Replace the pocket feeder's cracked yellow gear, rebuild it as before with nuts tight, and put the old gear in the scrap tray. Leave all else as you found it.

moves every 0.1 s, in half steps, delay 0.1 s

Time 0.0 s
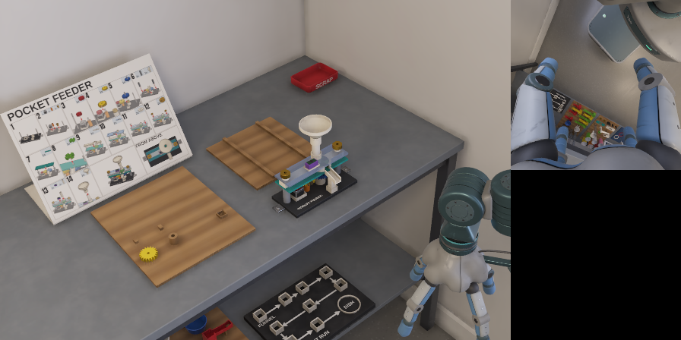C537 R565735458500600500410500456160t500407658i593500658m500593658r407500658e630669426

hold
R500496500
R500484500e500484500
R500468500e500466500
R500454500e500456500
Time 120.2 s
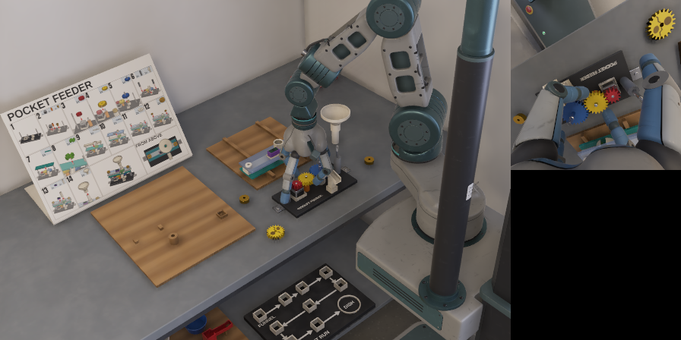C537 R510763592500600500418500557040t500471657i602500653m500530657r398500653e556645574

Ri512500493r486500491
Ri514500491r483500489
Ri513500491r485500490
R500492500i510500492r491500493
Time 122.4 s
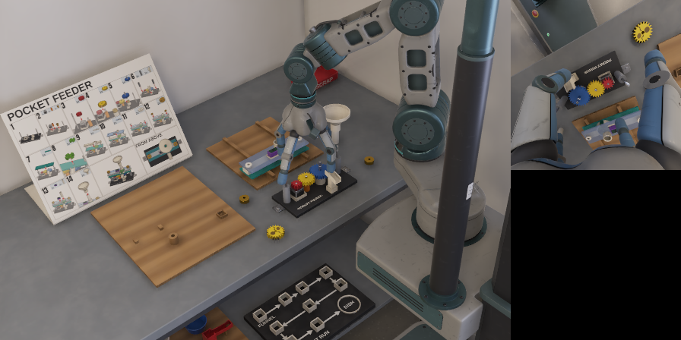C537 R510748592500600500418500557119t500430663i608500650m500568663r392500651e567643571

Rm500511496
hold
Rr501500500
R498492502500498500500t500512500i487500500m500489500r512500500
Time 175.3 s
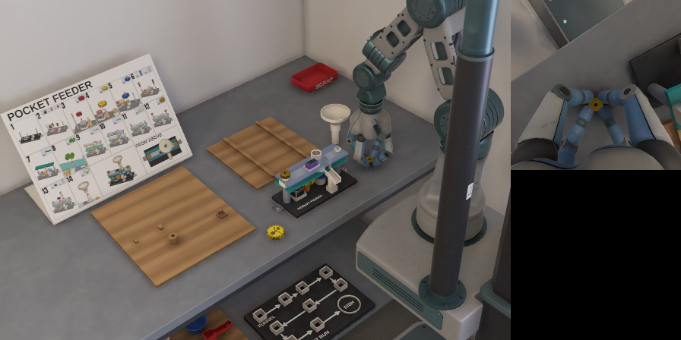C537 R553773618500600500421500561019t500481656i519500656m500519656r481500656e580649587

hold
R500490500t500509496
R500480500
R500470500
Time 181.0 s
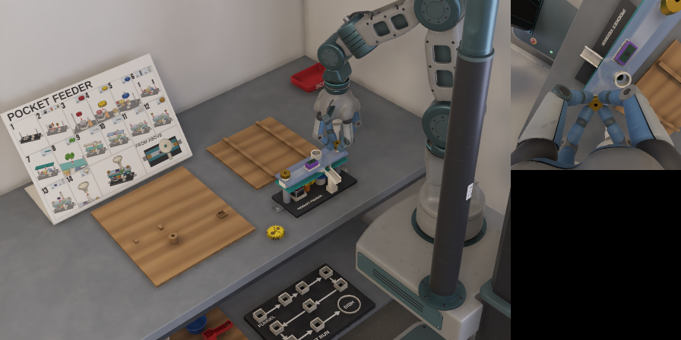C537 R531751608500600500467500594019t500481656i519500656m500518656r481500656e581644576

R500504498500606500500
R500502498500606500500
R500502500500606500500
R500504500500606500500e498500502
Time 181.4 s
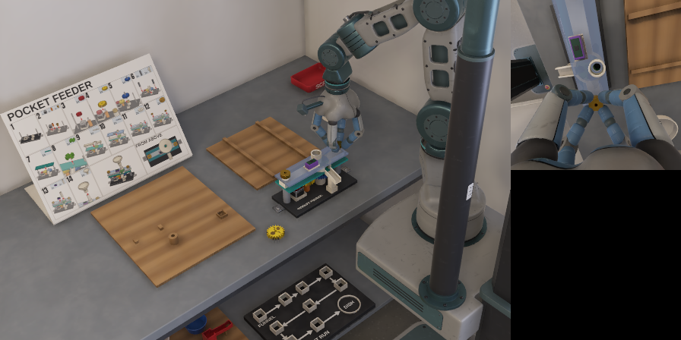C537 R531751608500600500534500594019t500481656i519500656m500519656r481500656e580644575

R500502500500606500500
R500502500500606500500
R500504500500606500500
R500504500500606500500t500507497i488501494m499489495r511501495
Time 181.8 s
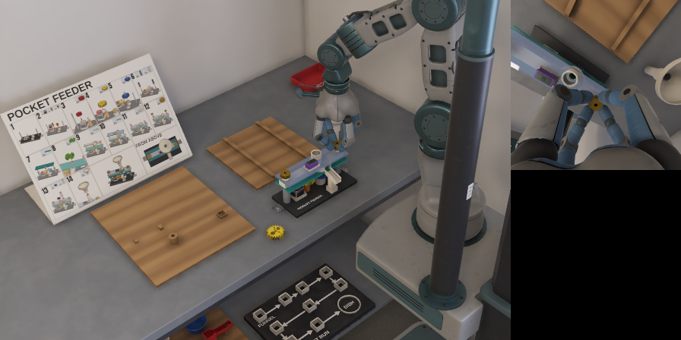C537 R531751608500600500594500534019t500481656i519500656m500519656r481500656e580643575

R500504500500606500500t500502499i496500498m500496498r504500498
R500504500500598500500t500499500i501500500m500501500r499500500
R500504500502562500500t500497500i503500500m500503500r497500500
R500502500500524500500t500497500i503500500m500503500r497500500
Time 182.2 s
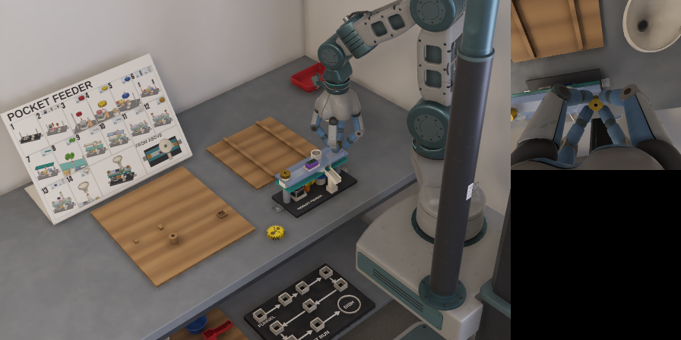C537 R531751608500600500593500464022t500479656i520500656m500520657r480500656e579643574

hold
R500500500
Rt500498501i502500501m500503501r497500501
R500500500500474500500t500498501i503500501m500503501
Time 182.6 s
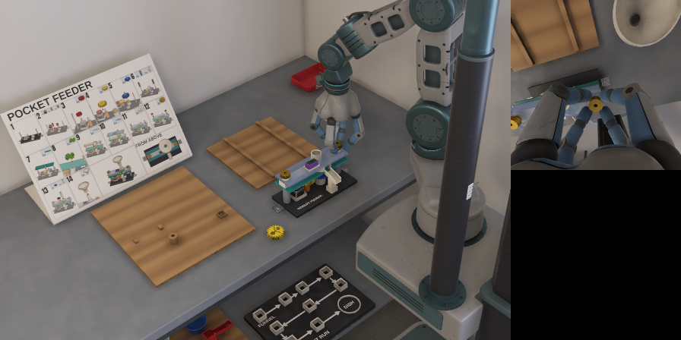C537 R531751608500600500591500459026t500477656i523500656m500522657r477500656e578643573

R500500500500430500500t500497501i503500501m500503501r497500501
R500500500500400500500
R500500500502388500500m500502500
R500500500500386500500i501500500r499500500
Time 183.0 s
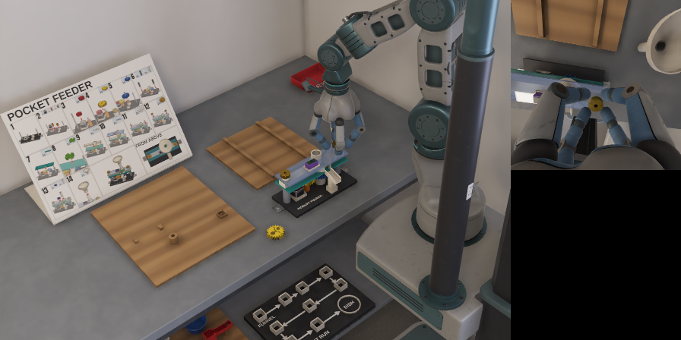C537 R531751608500600500599500511032t500474657i525500657m500525658r475500657e578643574

R500500500500386500500
R500500500500388500500
R500498500500388500500e510504508
R500500500500386500500
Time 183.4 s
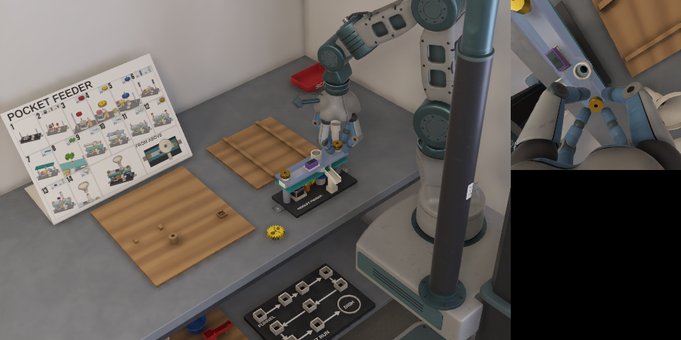C537 R531751608500600500566500575034t500474657i526500657m500526657r474500657e579643575

R500500500500386500500
R498500500500388500500
R500500500500388500500
R502500500500386500500
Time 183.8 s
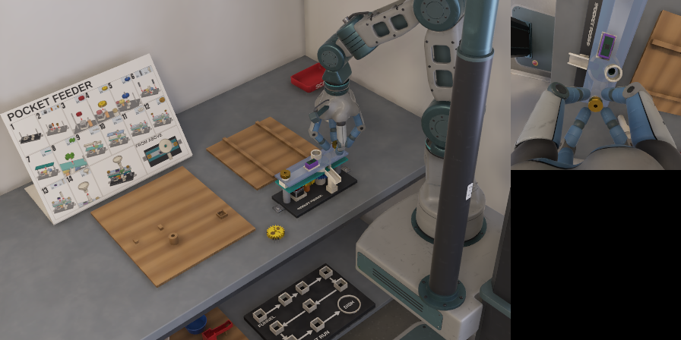C537 R531751608500600501479499598034t500474657i526500657m500527657r474500657e581644576

R500500500500386500500
R498500500500388500500
R500500500500388500500
R500500500500388500500
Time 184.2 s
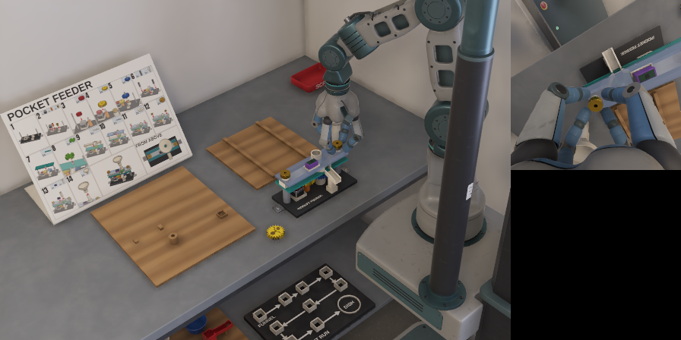C537 R531751608499600500414499550034t500474657i526500657m500527657r474500657e581644576

R500500500500386498500
R500500500500386498500
R500500500500388500500
R500500500500388500500
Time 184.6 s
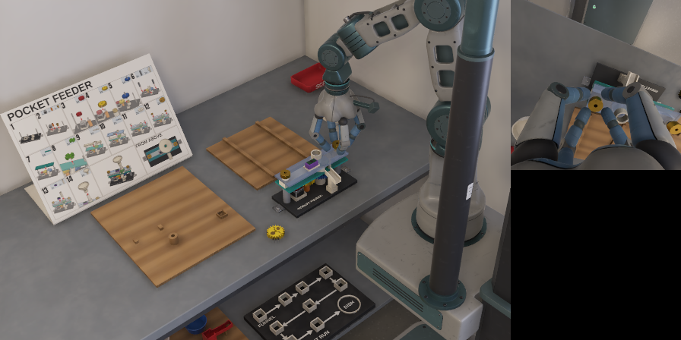C537 R531751608500600499405500470034t500474657i526500657m500527657r474500657e581644576

R500500500500386500500
R500500500500386500500
R500500500500388500500
R500500500500388500500
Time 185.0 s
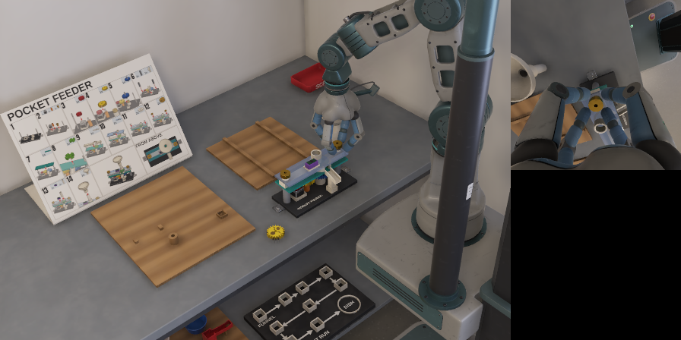C537 R531751608500600499449500414034t500474657i526500657m500527657r474500657e581645577

R500500500500386500500
R500500500500386502500t500504500i496500500m500495500r505500500
R500500500500388502500
R500500500500412500500t500504500m500495500
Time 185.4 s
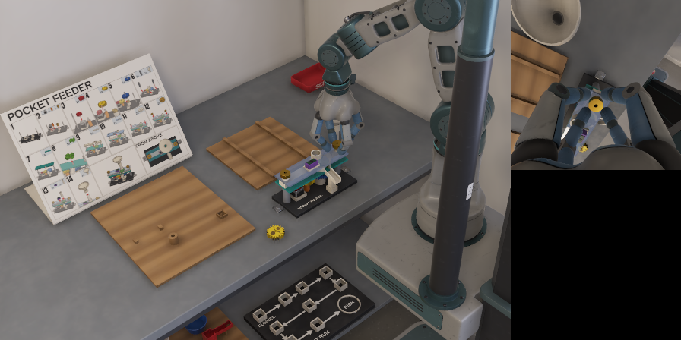C537 R531751608500600499539499408030t500476657i524500657m500525657r476500657e581645577

R500500500500456500500t500504500i496500500m500495500r505500500
Rt500504500i496500500m500495500
Rt500499500i501500500m500499500r501500500
Rt500504498i494500497m500493496r507500496
